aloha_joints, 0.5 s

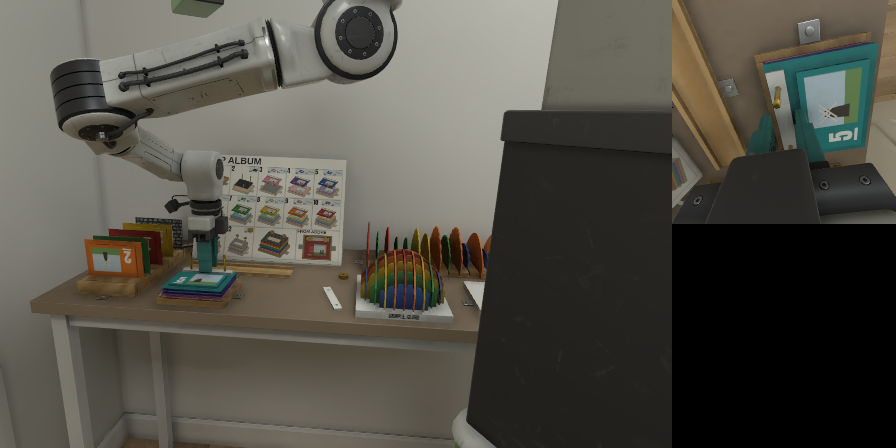R joints -71 77 114 99 -72 -69 89, 712 131 29, 0 0 -100, -83 55 0, 26. Torso joints 488. Base. Camera -217 330 372, 84 -49 -25, -49 -87 4
[-1.238, 1.342, 1.993, 1.736, -1.255, -1.208, 1.549, 0.28, 0.488, 0.000, 0.000, 0.000]

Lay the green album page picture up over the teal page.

[-1.258, 1.407, 1.932, 1.810, -1.315, -1.268, 1.533, 0.28, 0.488, 0.000, 0.000, 0.000]
